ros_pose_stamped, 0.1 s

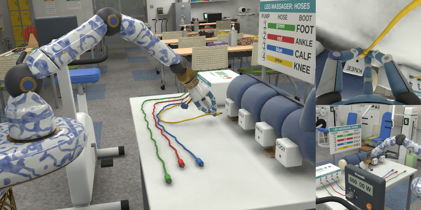R 761 -12 46, 54 -14 -83, 36 93 8, 7, tips 0 -25 144, 4 2 146, -5 1 146. Base. Camera -9 -1039 480, 43 85 -30, 88 -46 -6
pose: {position: {x: 0.7615, y: -0.0119, z: 0.0457}, orientation: {x: 0.186, y: 0.939, z: -0.015, w: 0.289}}
gripper: {position: 0.0071}
thumb: {thumb_x: 0.0000, thumb_y: -0.0245, thumb_z: 0.1445}
index: {index_x: 0.0044, index_y: 0.0023, index_z: 0.1462}
middle: {middle_x: -0.0051, middle_y: 0.0014, middle_z: 0.1462}
base: {forward: 0.0000, left: 0.0000, turn_left: 0.000}

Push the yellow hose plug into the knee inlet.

pose: {position: {x: 0.7613, y: -0.0123, z: 0.0457}, orientation: {x: 0.187, y: 0.939, z: -0.015, w: 0.289}}
gripper: {position: 0.0253}
thumb: {thumb_x: 0.0000, thumb_y: -0.0024, thumb_z: 0.1345}
index: {index_x: -0.0257, index_y: -0.0148, index_z: 0.1182}
middle: {middle_x: 0.0260, middle_y: -0.0146, middle_z: 0.1181}
base: {forward: 0.0000, left: -0.0001, turn_left: 0.000}
